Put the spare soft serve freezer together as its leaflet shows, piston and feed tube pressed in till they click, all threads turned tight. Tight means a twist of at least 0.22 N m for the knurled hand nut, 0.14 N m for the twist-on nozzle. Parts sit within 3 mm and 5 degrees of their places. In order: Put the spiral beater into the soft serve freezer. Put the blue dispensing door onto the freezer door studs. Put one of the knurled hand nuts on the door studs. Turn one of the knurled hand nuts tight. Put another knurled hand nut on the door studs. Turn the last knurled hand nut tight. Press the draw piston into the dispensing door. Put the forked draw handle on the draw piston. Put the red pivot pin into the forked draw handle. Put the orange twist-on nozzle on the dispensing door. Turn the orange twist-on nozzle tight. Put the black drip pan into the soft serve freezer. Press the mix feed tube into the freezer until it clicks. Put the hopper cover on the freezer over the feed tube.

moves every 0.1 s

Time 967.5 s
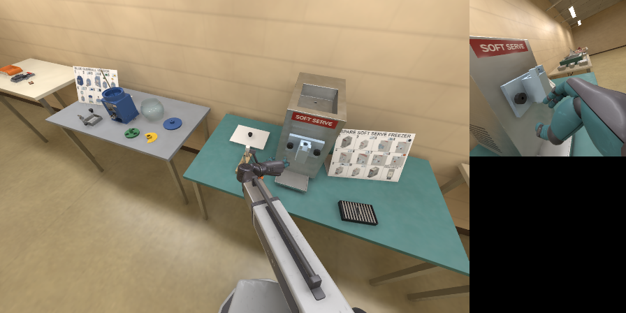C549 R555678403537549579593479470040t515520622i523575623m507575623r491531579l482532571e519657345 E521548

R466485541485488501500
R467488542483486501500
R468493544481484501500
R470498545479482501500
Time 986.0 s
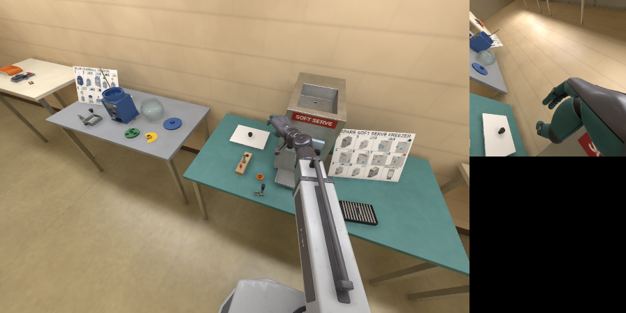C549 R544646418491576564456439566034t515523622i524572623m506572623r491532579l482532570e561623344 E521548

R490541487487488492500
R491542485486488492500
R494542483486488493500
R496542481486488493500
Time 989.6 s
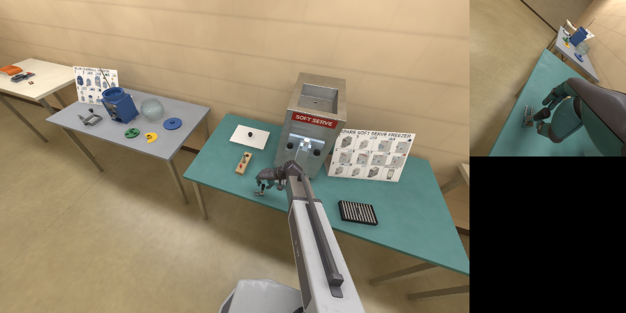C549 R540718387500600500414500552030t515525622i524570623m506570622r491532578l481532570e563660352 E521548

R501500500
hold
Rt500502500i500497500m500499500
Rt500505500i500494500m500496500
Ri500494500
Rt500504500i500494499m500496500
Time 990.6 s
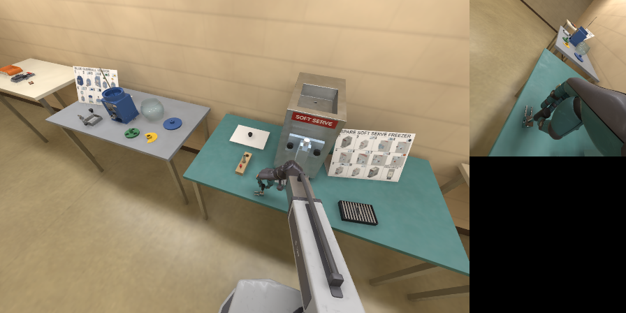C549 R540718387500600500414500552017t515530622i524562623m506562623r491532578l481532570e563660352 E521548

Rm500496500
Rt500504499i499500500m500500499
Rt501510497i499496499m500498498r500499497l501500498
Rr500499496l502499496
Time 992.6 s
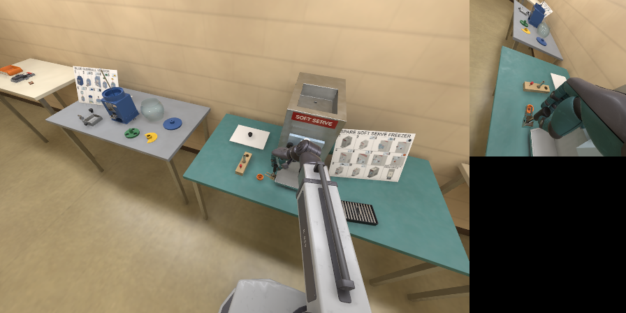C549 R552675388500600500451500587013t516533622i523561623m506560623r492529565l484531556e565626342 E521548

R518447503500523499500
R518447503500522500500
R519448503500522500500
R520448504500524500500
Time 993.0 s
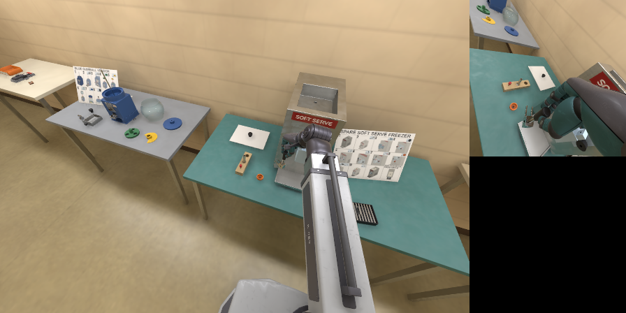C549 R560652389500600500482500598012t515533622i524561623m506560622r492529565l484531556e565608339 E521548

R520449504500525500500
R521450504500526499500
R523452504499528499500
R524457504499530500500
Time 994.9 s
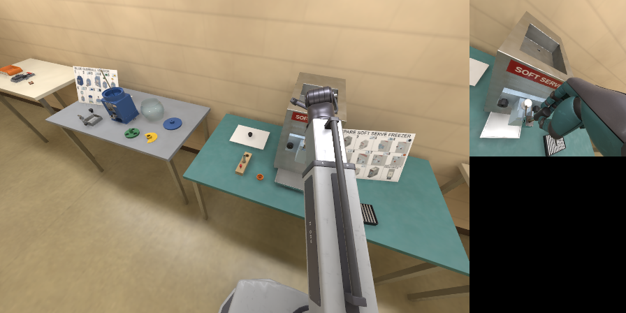C549 R583630399500600500571500571012t515533622i524561623m506560622r492529565l484531556e563587353 E521548

R502508501501501498500
R501510501
R501508501
R502507500
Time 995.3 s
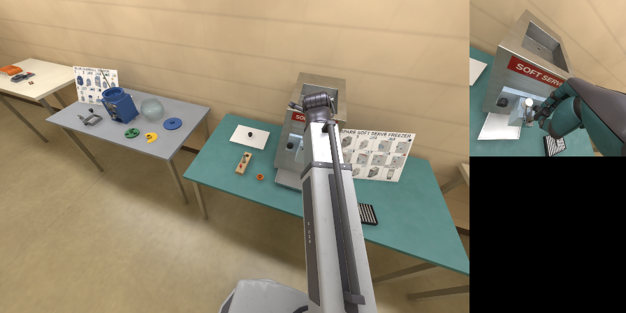C549 R583634399502600500571498570012t515533622i524561623m506560622r492529565l484531556e562590353 E521548

R502507500
R501505500
hold
hold
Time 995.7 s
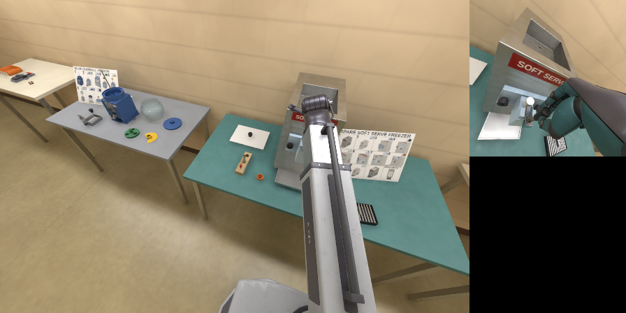C549 R583636399502600500571498570012t515533622i524561623m506560622r492529565l484531556e562592353 E521548

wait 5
R502503501501501500500
R502507501
R502508501
R502506501
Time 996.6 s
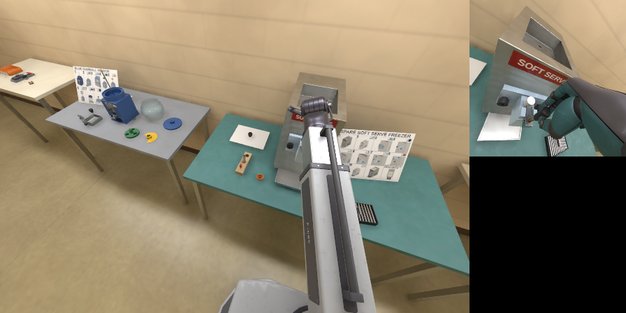C549 R583638399502600501572498570012t515533622i524561623m506560622r492529565l484531556e562594353 E521548

hold
hold
hold
R501501500
R501502500
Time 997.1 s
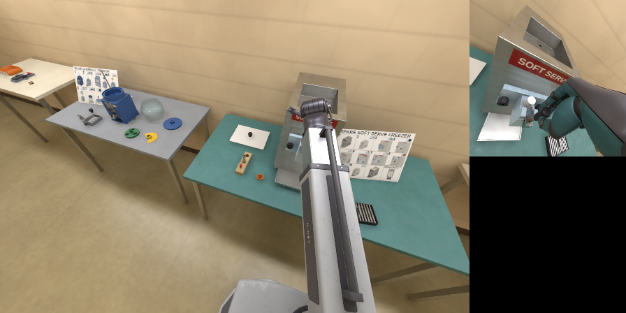C549 R583639400502600501572498570012t515533622i524561623m506560622r492529565l484531556e562595353 E521548

hold
hold
R501500500
R501499500
R502498501
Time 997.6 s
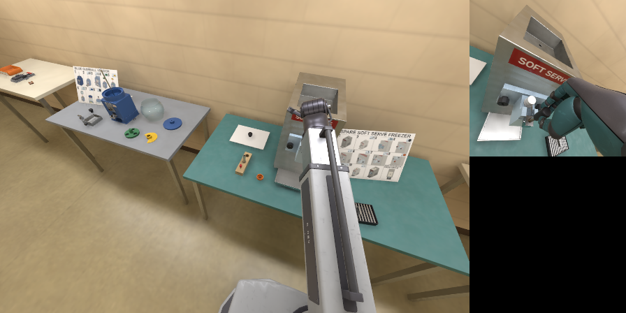C549 R583639399502600501572498570012t515533622i524561623m506560622r492529565l484531556e562595352 E521548

hold
R502500503
R502500504
R503500505
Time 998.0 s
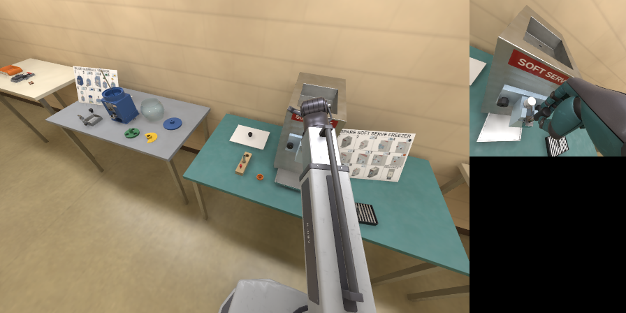C549 R584639400502600501572498570012t515533622i524561623m506560622r492529565l484531556e562595354 E521548

R504499506
R505499508
R504500508
R503500506
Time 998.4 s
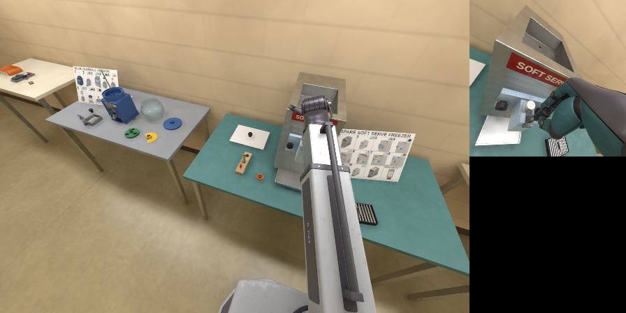C549 R585639403502600501572498570012t515533622i524561623m506560622r492529565l484531556e564595356 E521548

R503500505
hold
hold
hold
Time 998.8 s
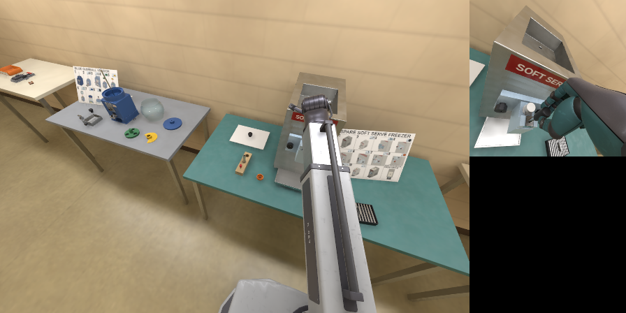C549 R585639405502600501572498570012t515533622i524561623m506560622r492529565l484531556e564595358 E521548

Rt503517493i498491497m500493497
hold
hold
hold
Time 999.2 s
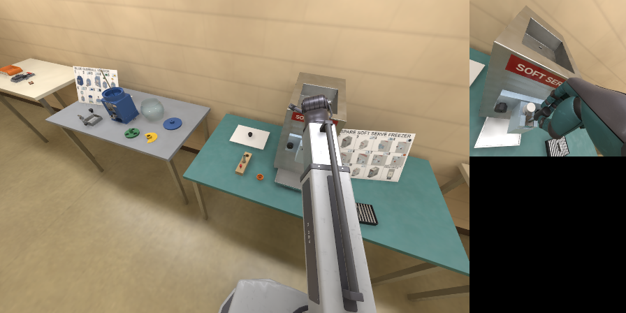C549 R585639405502600501572498570013t516533621i523562622m506560623r492529565l484531556e564595358 E521548

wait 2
Rt501513495i499492498m500495498
Rt500504499i500497500m500498500r500500499
Rt500499500i500501500m500501500r500500501l501500500
Rr499500500l499500500
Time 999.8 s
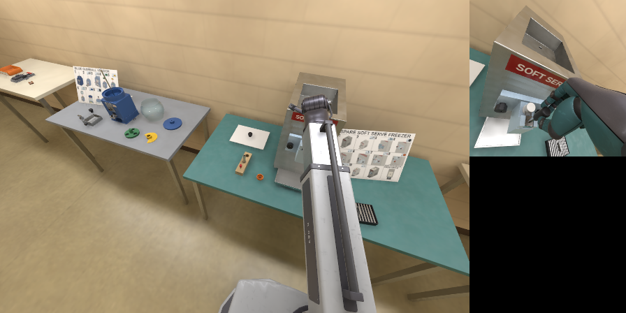C549 R585639405502600501572498570016t516532622i524563623m506561623r492528566l484531556e564595358 E521548

Ri499501500r500500499l499500500
Rt500499500i500501500m500501500r500500499l500500501
Rt500497500i500505500m500503500l501500500
Ri500503499m500504499
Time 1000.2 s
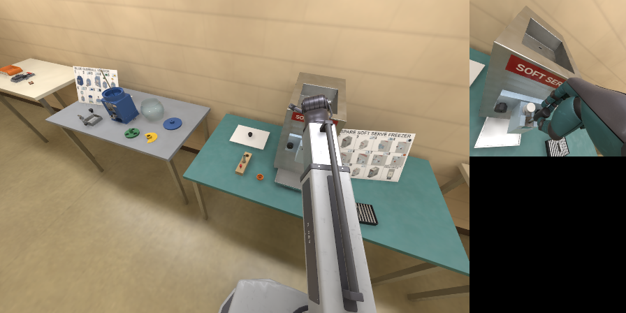C549 R585639405502600501572498570021t516529622i524566623m506564623r492528565l483531556e564595358 E521548

Ri500501499m500502499
Rm500502500r500500503l500500502
Rm500502501r500501506l499500508
Ri500500501l500499509
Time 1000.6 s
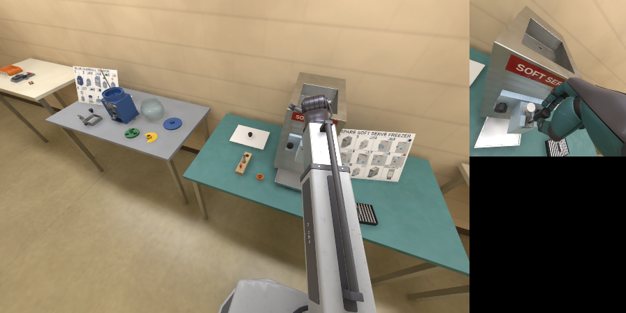C549 R585639405502600501572498570023t516528622i524566622m506566623r492529568l483531559e564595358 E521548

Rt499500500i500501501l500501509
Rr500501503l500501504
Rr499501503l500501503
Rr499501503l500501502
Rr499501503l500501502
Rr500501503l500501502
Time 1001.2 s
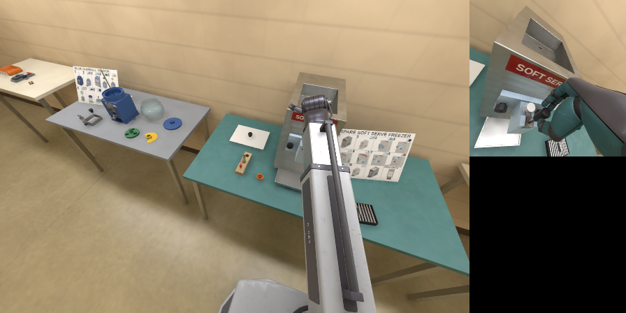C549 R585639405502600501572498570024t515528622i524567623m506567623r491531577l482532568e564595358 E521548

Rl500501502
hold
Rl500500502
hold
Rt500501500i500496500m500498500
Rt500505500i500493499m500494500
hold
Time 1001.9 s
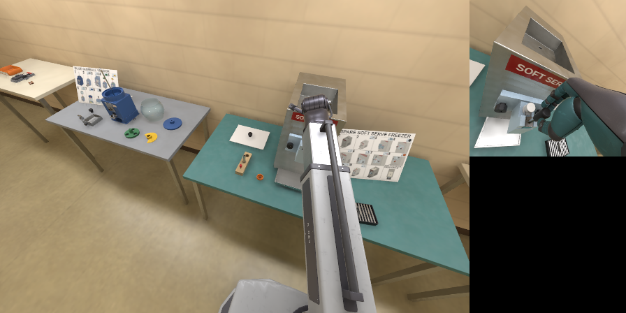C549 R585639405502600501572498570019t515530622i524563623m506565623r491532578l482532570e564595358 E521548

Rt500504500i500495499m500494500
Rt500499500i500502500m500494500
Rt501506498i499499500m500497498r500500499
Rt502514495i499496499m499495497r500499496l501499497
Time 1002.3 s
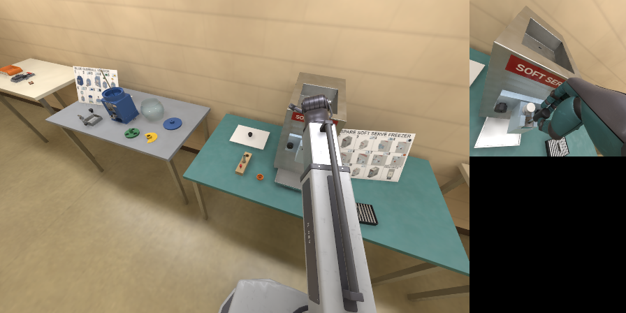C549 R585639405502600501572498570016t515530622i524562623m507560624r491532578l482532570e564594358 E521548

Rt501512496i499496499m499497497l502499496
Rt501511496i499495499m500494497r500499496
Ri499494499r500499496l502500496
Rt500511497r500499496l501499496
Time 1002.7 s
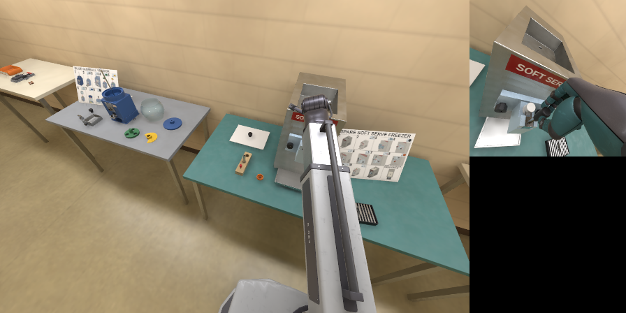C549 R585639405502600501572498570014t516533621i523562623m507561623r492530574l483531565e564595358 E521548

Rr500499496l501499496
Rm499494498r500499496l501499496
Rr500499496l501500497
Rr500499496l501500498
Rr500499496l500501498
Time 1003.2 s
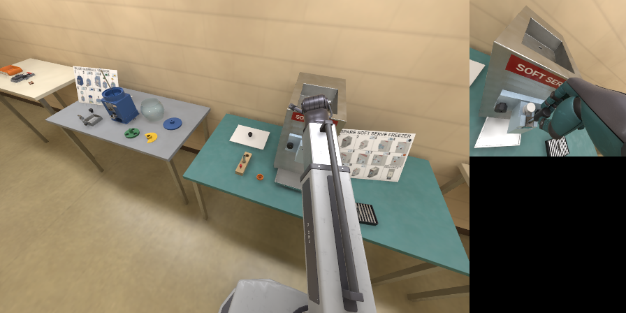C549 R585639405502600501572498570014t514532622i523561623m506561623r492528568l484530559e564595358 E521548

hold
Rr500500496l500501499
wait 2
R502500501
R502500502
hold
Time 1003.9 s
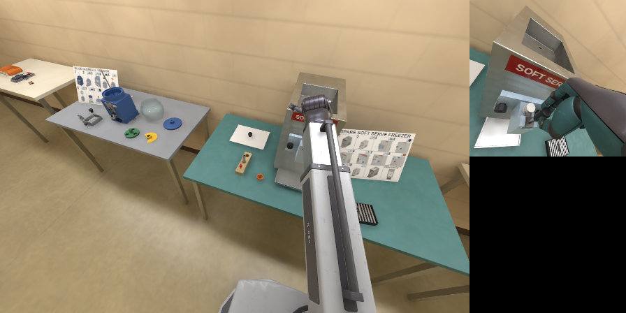C549 R585639405502600501572498570014t514533622i523561623m506561623r492528565l483531557e564595358 E521548

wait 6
Rt501509497i500496499m500496498
Rt500503499i500499500m500499499r500500499
Rt500499500i500501500m500501500r500500501
Rr499500500
Rt500499500i500501500m500501500r500500499
Rt500499500i500501500m500501500r500500499
Rt500497500i500503500m500503500
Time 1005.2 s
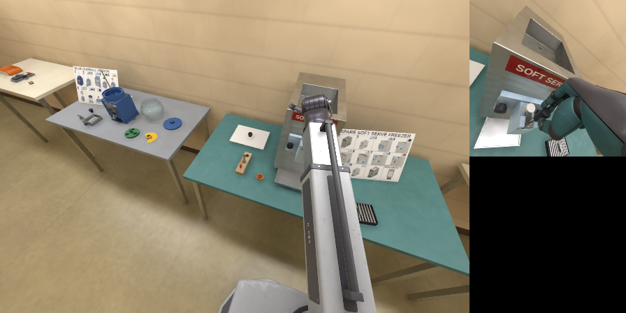C549 R585639405502600501572498570018t514530622i524563623m506563623r492528566l483531557e564594358 E521548

Rt500496500i500504500m500504500
Rt500497500m500503500
Rt501499500m500502500r500500503l500500503
Rt501501500r500501506l500499506
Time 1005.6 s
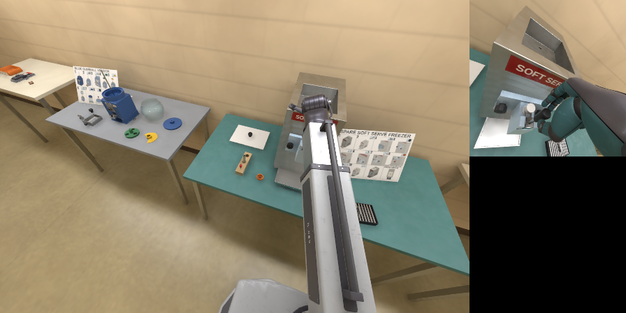C549 R585639405502600501572498570025t514527622i524567623m506567623r492528568l483531559e564595358 E521548

Rl499500509
Rr500500505l499500505
Rr499501503l500501503
Rr499501503l500501502
Rr500501503l500501502
Rr500501503l500501502
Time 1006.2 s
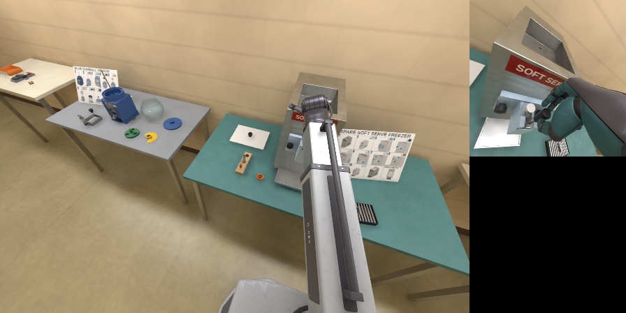C549 R585639405502600501572498570024t515528622i524567623m506567623r492530576l482532567e564595358 E521548

Rl500501504
hold
Rr500501501
hold
Rl500500501
Rt500498500i500502500m500502500
Rt500497500i500503500m500503500
hold
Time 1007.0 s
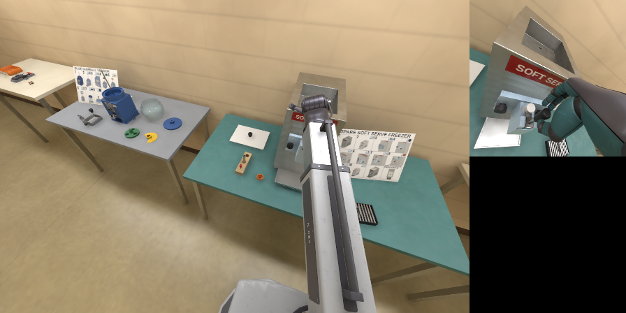C549 R585639405502600501572498570029t515526622i524569623m506569623r492532578l482532570e564595358 E521548

hold
R501498500
R501487500
R499474500
R489467502500498500500
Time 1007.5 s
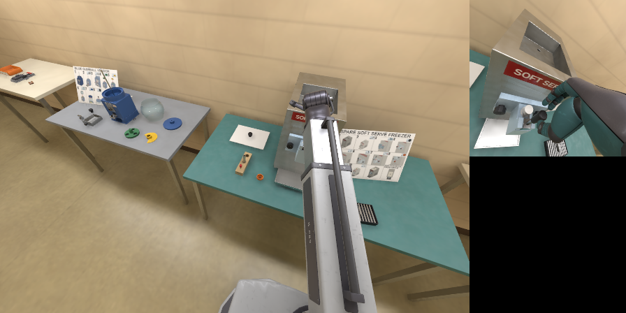C549 R585633405502600501572498569030t515525622i524570623m506570623r492532579l482532570e564590358 E521548

R477469504500497500500
R464488507500497501500
R456510508499498502500
R455526507498500502500
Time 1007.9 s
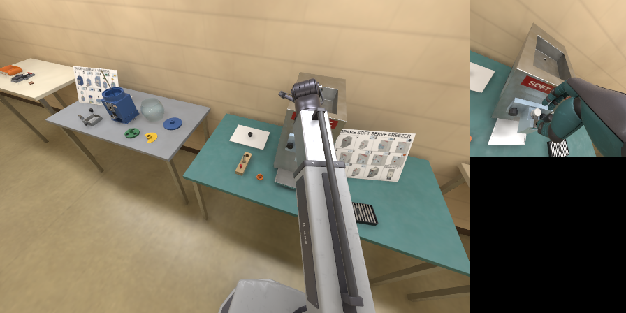C549 R571628407501600501569498572030t515525622i524570623m506570623r492532579l482532570e553585360 E521548

R458533506498502503500
R462538506499504503500
R465541505499506503500
R468543505498507503500
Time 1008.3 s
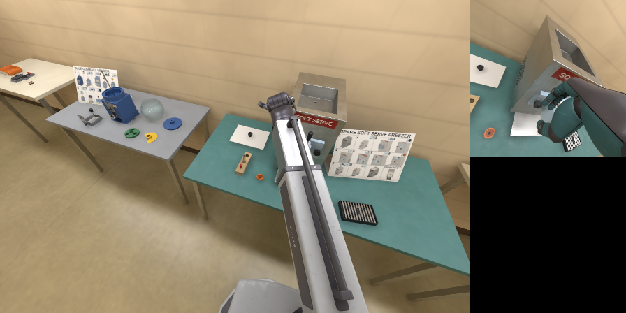C549 R554644409498600499573502568030t515525622i524570623m506570623r492532579l482532570e539597363 E521548

R470544505498508502500
R472546505499508501500
R473547505499509501500
R474547506499509501500
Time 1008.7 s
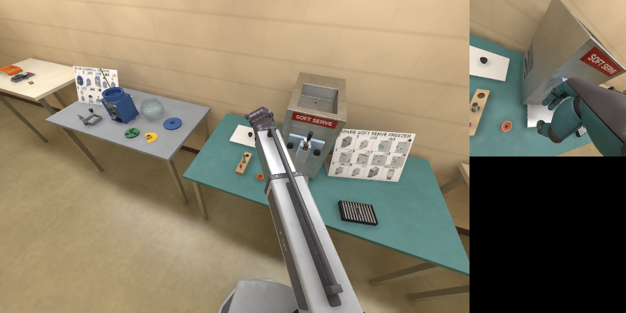C549 R541663411496600498581505559030t515525622i524570623m506570623r492532579l482532570e527613368 E521548

R474547507499509500500
R475547508500509499500
R474547509500508499500
R473546510501507499500
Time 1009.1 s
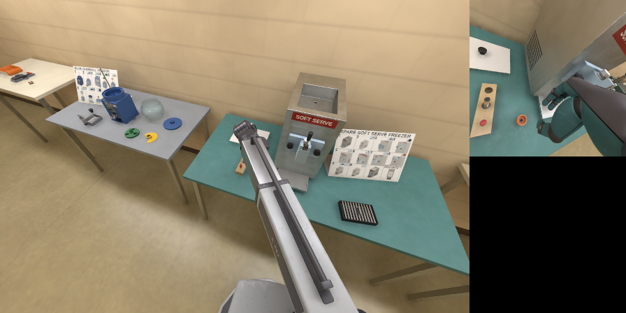C549 R529683414497600498588504548030t515525622i524570623m506570623r492532579l482532570e514630375 E521548

R472544512501507499500
R471543513501506499500
R472540514501505499500
R475533513501504499500
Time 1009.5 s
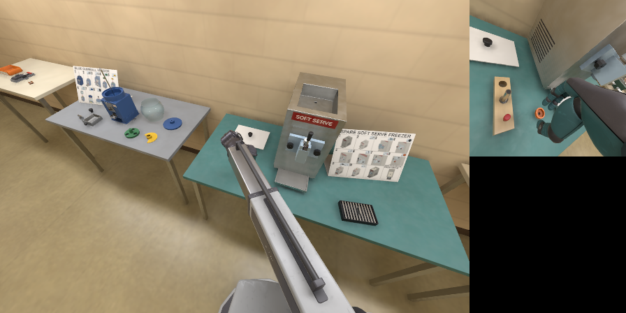C549 R519700419499600499592501540030t515525622i524570623m506570623r492532579l482532570e501647382 E521548

R481524511501503499500
R490512506
hold
hold
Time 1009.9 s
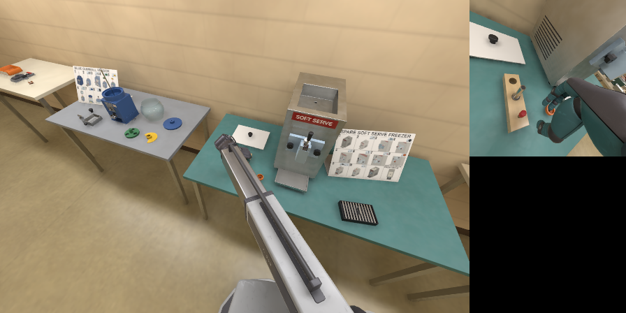C549 R512709422500600500593500537030t515525622i524570623m506570623r492532579l482532570e495653385 E521548

R501500500
hold
hold
hold
hold
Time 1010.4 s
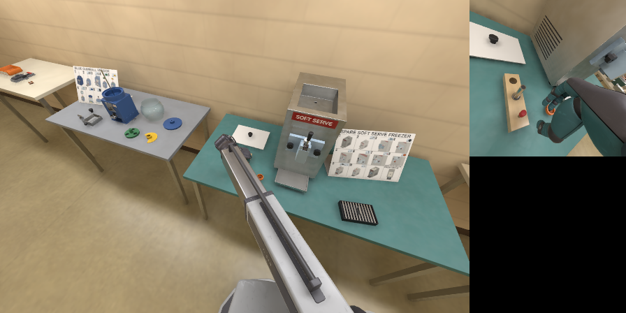C549 R512709422500600500593500537030t515525622i524570623m506570623r492532579l482532570e495653385 E521548

R500510507t500502500m500499500
R498521513t501507499i500497500m500497499r500499498l501500499
R497529517t500502500i500499500m500498500r500500499l500500501
R498531515t500504499i500498499m500498499l501500500
